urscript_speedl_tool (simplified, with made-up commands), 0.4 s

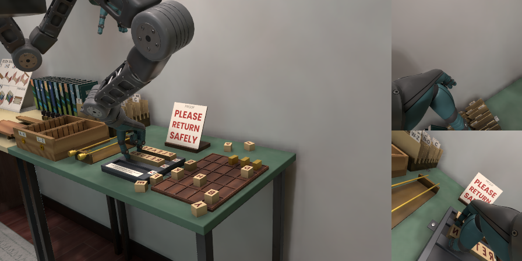R -224 397 1033, 2 100 1, 61 -2 79, 19, tips 14 23 124, 16 70 126, 7 44 64, -10 43 56. L -320 24 1380, 0 100 0, -63 0 -78, 96, tips 15 12 123, 21 -106 124, 4 -106 125, -13 -107 122. Camera 1235, -2 31 95, 100 6 0

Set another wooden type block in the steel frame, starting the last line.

right: speedl(in_tool([-0.009, 0.003, -0.041, 0.00, 0.00, 0.00]), a=5)
right: rq_move(193)
right: set_thumb([0.002, -0.008, 0.000])
right: set_index([-0.003, 0.007, 0.000])
right: set_middle([-0.002, -0.001, 0.016])
right: set_ring([0.000, -0.001, 0.014])
left: speedl(in_tool([0.000, 0.000, 0.000, 0.00, 0.00, 0.00]), a=5)
left: rq_move(0)
left: set_thumb([0.000, 0.000, 0.000])
left: set_index([0.000, 0.000, 0.000])
left: set_middle([0.000, 0.000, 0.000])
left: set_ring([0.000, 0.000, 0.000])
